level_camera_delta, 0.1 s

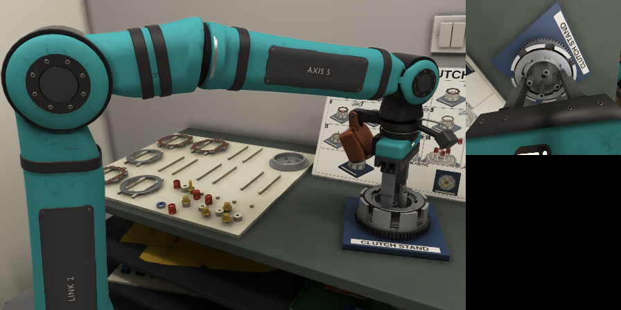R 289 376 694, 0 100 0, -63 0 -78, 63. Camera 1312, -2 37 93, 100 6 0

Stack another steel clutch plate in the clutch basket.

R500503501500500500503
